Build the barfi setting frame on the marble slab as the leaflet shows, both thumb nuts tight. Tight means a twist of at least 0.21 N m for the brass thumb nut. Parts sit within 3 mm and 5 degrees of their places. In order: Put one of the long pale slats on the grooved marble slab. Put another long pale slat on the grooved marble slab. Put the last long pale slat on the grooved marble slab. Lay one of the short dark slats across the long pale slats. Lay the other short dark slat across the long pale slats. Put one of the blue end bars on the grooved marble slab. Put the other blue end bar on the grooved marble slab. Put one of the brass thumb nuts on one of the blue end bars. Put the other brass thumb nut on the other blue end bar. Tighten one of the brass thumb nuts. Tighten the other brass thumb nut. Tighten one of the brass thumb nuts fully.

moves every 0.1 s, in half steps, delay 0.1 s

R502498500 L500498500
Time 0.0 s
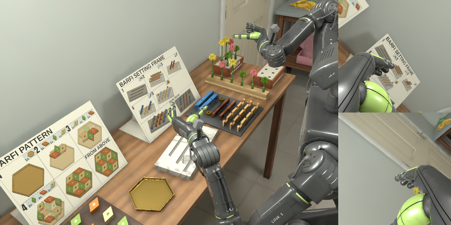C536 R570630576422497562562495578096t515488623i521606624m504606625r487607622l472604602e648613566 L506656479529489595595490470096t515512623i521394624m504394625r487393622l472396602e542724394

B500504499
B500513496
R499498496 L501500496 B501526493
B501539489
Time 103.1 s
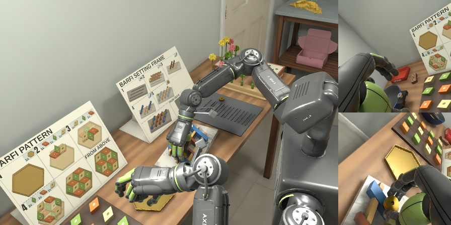C536 R499712478500600500440500420020t515529624i524565625m507564625r490543556l478542551e572646539 L469654383453588506587547486060t515490624i524415626m506416625r490460566l478461560e510671317

R504498501502566500500
R502498500500564500500
R504498503500558500500e503414438
R504498503500554500500e500448455
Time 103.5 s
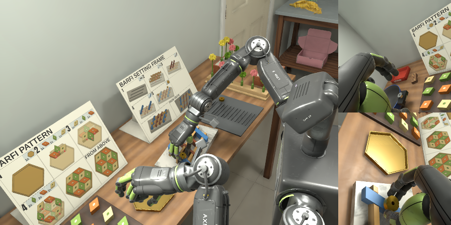C536 R499711478500600500411500455020t514529624i524565625m507565625r490543556l478542551e574628529 L469654382453588506587547486060t515490624i524415626m506416625r490460566l478461560e511671317

R504498501502552500500t502511497e495484483
R502498500502540502500t501505499i500498500m500496499e492502497
R502498502500520502500t500499500i500501500m500500499
Rt500498500i500503500m500503500
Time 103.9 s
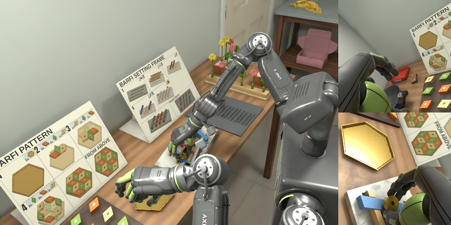C536 R499711478500600500402500481023t514528624i524566625m507566626r490543556l478542551e574627527 L469654383453588506587547486060t515490624i524415626m506416625r490460566l478461560e510671317

Rt500496500i500505500m500504500
Rt500492500i500508500m500508500r500498502l500499501
Rt500493500m500506500r500499504l501497503
Rt500496500i500503500r500498507l500498505
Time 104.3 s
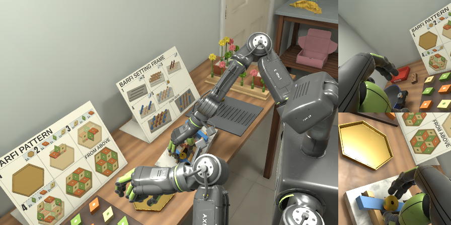C536 R499711478500600501402500481036t514522624i524573625m507572625r490542558l478540552e574626527 L469654383453588506587547486060t515490624i524415626m506416625r490460566l478461560e510671317

Rr500499506l500499503
Rr500500504l500500502
R502496500t501500500r500500502l501500502e499508508
R502480500r500500502e507516517
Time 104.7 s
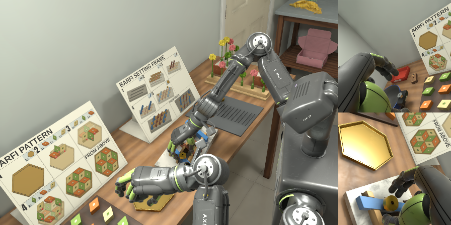C536 R499711478500600501402500481038t514521624i524573625m507573626r490541563l478539556e574627527 L469654382453588506587547486060t515490624i524415626m506416625r490460566l478461560e511671317

R502454500e519514521
R509444520503500507500r500500502l500500502e539506523
R516448549507502517500r500499501
R523466577510504526500l500500502
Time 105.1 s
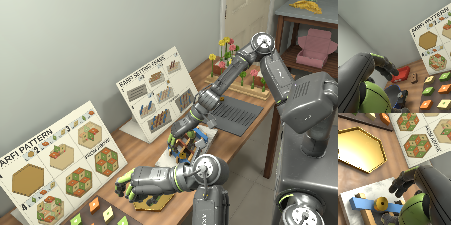C536 R500701483494600503402495481038t515521624i524573625m507573626r490541566l479539558e582629533 L469654382453588506587547486060t515490624i524415626m506416625r490460566l478461560e510671317

R527482592513506533500
R530492598514506535500e597570561
R530494600514504535500
R529494602513506529500
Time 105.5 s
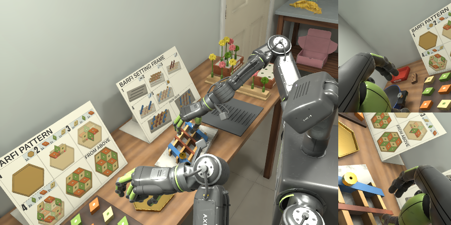C536 R505699504469594513406472484038t515521624i524573625m507573626r490540566l479539559e603643546 L469654383453588506587547486060t515490624i524415626m506416625r490460566l478461560e511671317

R531494601514506523500
R530498586512506514500
R525500569509506506500
R519498554506504501500
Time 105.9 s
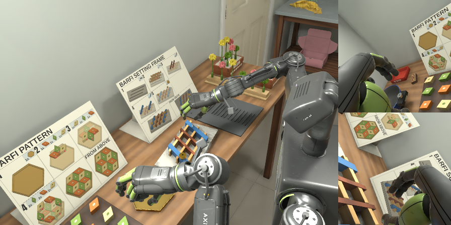C536 R510698523459589522409462485038t515521624i524573625m507573626r490540566l479539559e620663550 L469654383453588506587547486060t515490624i524415626m506416625r490460566l478461560e511671317

R517498543504504499500
R520496548505506497500
R526496561507506495500
R533498570507506495500e526584490
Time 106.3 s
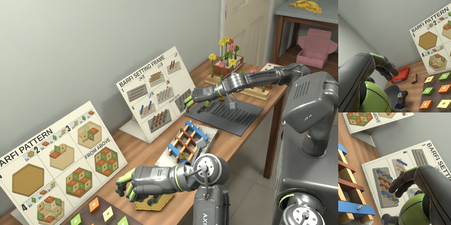C536 R515698535461588526408464487038t515521624i524573625m507573626r490540566l479539559e626678550 L469654383453588506587547486060t515490624i524415626m506416625r490460566l478461560e511671317

R538500573507506495500e523578486
R536500563507506495500e516560487
R527500545505504495500e508540491
R524498541503504494500
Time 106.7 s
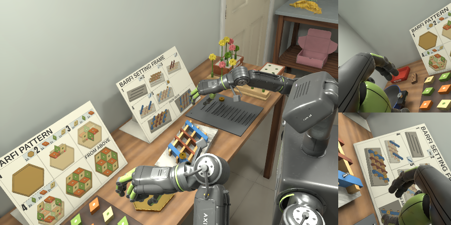C536 R522698548465588531406467489038t515521624i524573625m507573626r490540566l479539559e630692547 L469654383453588506587547486060t515490624i524415626m506416625r490460566l478461560e510671317

R527498545501504494500
R537500557497506491500
R550500574492506486500
R559502585485506481500
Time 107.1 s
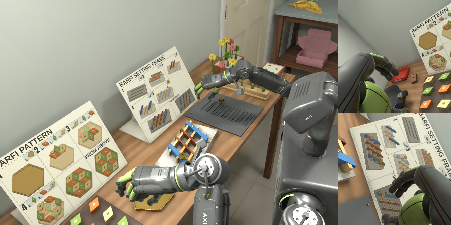C536 R530699561472591530404473493038t515521624i524573625m507573626r490540566l479539559e631698545 L469654383453588506587547486060t515490624i524415626m506416625r490460566l478461560e510671317

R562500588477506478500
R563500584471506477500
R561500581472506475500
R554510574473506477500
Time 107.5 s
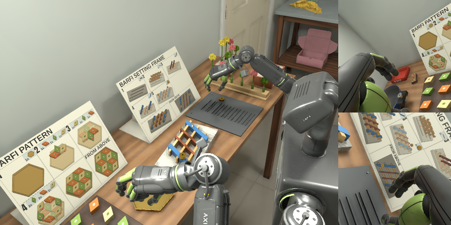C536 R544700579489599513401489500038t515521624i524573625m507573626r490540566l479539559e630693547 L469654383453588506587547486060t515490624i524415626m506416625r490460566l478461560e510671317

R548526565477506480500
R533542544484504485500
R517552521e509498497
R505552505e509514495
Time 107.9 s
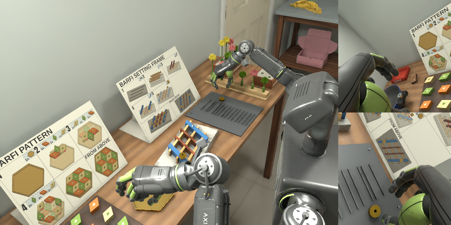C536 R552708589500600500400500503038t515521624i524573625m507573626r490540566l479539559e630688548 L469654383453588506587547486060t515490624i524415626m506416625r490460566l478461560e510671317

R500546500500500498500e507520493
R498530498
hold
R500500498
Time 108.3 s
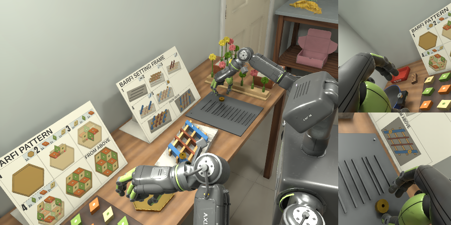C536 R552716589500600500400500503038t515521624i524573625m507573626r490540566l479539559e631691547 L469654383453588506587547486060t515490624i524415626m506416625r490460566l478461560e511671317

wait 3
R498498498
R496498497
hold
hold
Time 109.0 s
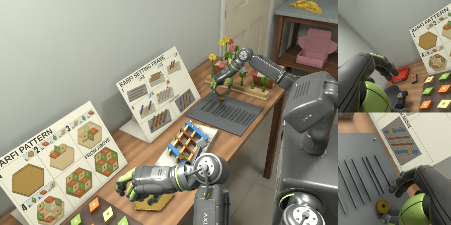C536 R552716589500600500400500503038t515521624i524573625m507573626r490540566l479539559e631691547 L469654383453588506587547486060t515490624i524415626m506416625r490460566l478461560e511671317

R498500498
R501518496
R501536496500500502500t500505500i500496500m500494500
R500538498
R498528498t500505500i500496500
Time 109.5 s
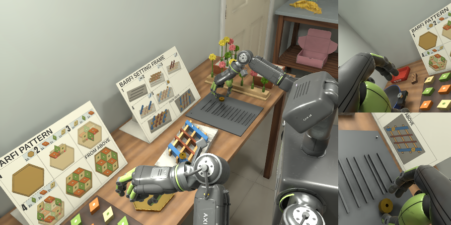C536 R552721589500600500400500503033t515523624i524571625m507571626r490540566l479539559e631695546 L469654383453588506587547486060t515490624i524415626m506416625r490460566l478461560e511671317

R498514498t500504500i500496500m500494500
Rt500504500i500497501m500494500
Rt500504500i500497501m500494500
Rt499500500i500496500m500499499
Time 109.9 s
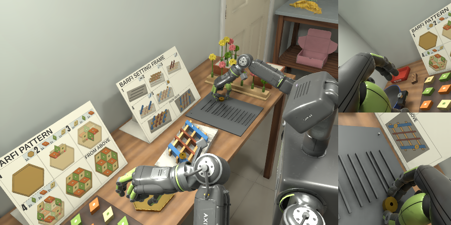C536 R552723589499600500400499504024t515527625i524567625m507564626r490540566l479539559e632696546 L469654383453588506587547486060t515490624i524415626m506416625r490460566l478461560e511671317

Ri500494500
Ri500493499
R502500498
R502488500t500503500i500499500
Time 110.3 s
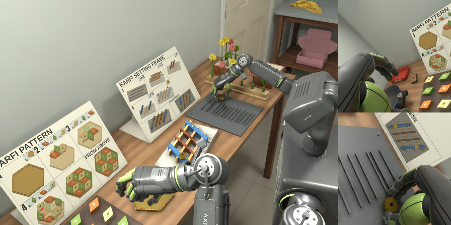C536 R552724589499600500400499503023t515526625i524562626m507564625r490540566l479539559e632696546 L469654383453588506587547486060t515490624i524415626m506416625r490460566l478461560e510671317

R500476498t501509498i499498499m499497499l500500499
R498472498t502514497i499496499m499495499r500500497l500500497
R498476498t502515496i499493498m499494498l501500497
R500480498r500500497
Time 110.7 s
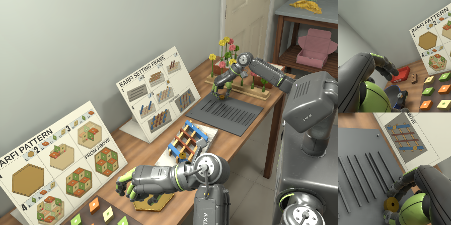C536 R552719589500600500400500503020t515528624i524562626m506564625r490540564l479539558e631694546 L469654383453588506587547486060t515490624i524415626m506416625r490460566l478461560e511671317

Ri499492497m500492497r500500497l501501498
Rt501513497i499492498r500500497l501500498
Rl500500498
Ri498493498r500500497l500500498
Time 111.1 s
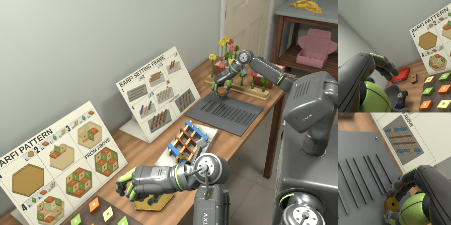C536 R552718589500600500400500503019t515528624i524561625m506564625r490540561l479540555e631694547 L469654383453588506587547486060t515490624i524415626m506416625r490460566l478461560e511671317

R498492498 Lt500493500i500505500m500506500
R498470498m500494498r500501497l500501498 Lt500489500i500511500m500511500
R498444498500498500500 Lt500494500i500507500m500507500
R492434486500490500500 Lt500490499i500504499m500504499r500500499l501500499
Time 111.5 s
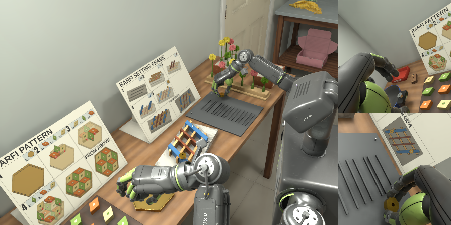C536 R552714589500600500400500503019t515528625i523561625m506563625r491540558l479540553e630691548 L469654383453588506587547486046t515483624i524422626m506423625r490460566l478461560e511671317

R484438475500480500500t500514496i499494498r499501499l500501499 Lt500498500i500504500m500503500
R477460466500470500500 Lt500491499i499506499m500506499
R475480459500466500500 Lt502479495i499514498m500513497r500500497l500500498
R475494459500464500500m500493497r500502499l500501499 Lt500495499i500503499m500502499r499500500l500499500
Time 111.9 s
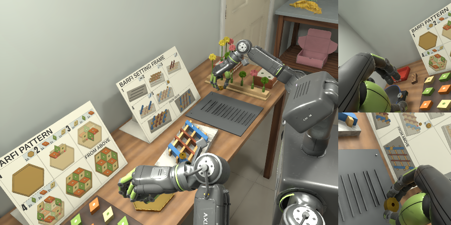C536 R548704583500600500401500486019t514528625i523561625m506564625r490541557l478541552e627682550 L469654383453588506587547486034t515477624i523428625m506428625r490460566l479461559e511671317

R473498459500462500500 Lt500506501i501497501m500497501r500500501l500500501
R473498457500462500500 Lm500493502
R473498457500464500500 Li500496501
R473498459498464500500
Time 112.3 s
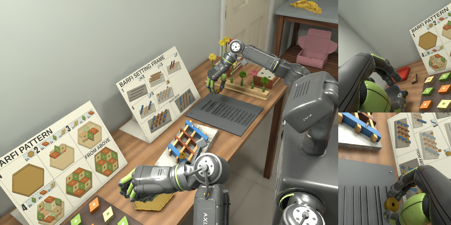C536 R543704574500600500409500459019t514528625i523561625m507564625r490543556l478542551e624672550 L469654383453588506587547486034t515477624i524428625m506428625r490460566l479461560e510671317

R473498459498464500500 L502500502
R474498461500466500500 L508504524503496494500e487482518
R477498466500470502500 L516508549506492491500e478462533
R482498475500476502500 L524512573506488489500e471444550
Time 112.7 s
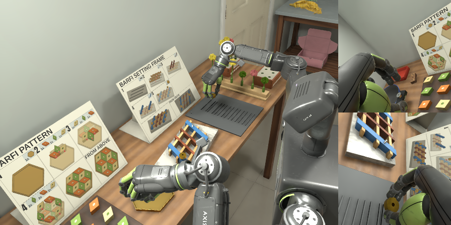C536 R537704566500600500422500437019t514528625i523561625m507564625r490543556l478542551e618662551 L470654386455589507589545489037t515479624i523427625m506427625r490460566l479461560e508667321

R488498478498480500500 L530516588509486485500e468434570
R484496473498476500500 L531516593509486483500e471432576
R479498466500470500500 L531518593509486483500e481428578
R476498461500466500500 L531518593511484484500e488426579
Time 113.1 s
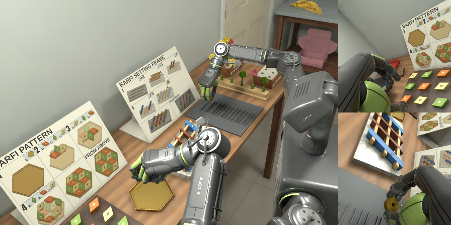C536 R533704561500600500435500424019t514528625i523561625m507564625r490543556l478542551e612657550 L477658406465593508593535500037t515479624i523427625m506427625r490460566l479461560e502652336

R475496459500466500500 L531516593511484484500e498426581
R478496464500470502500 L531518593511486486500e506428582
R483496469500474502500 L531520591509486485500e514432584
R486498473500478500500 L533524591507484485500e521434589
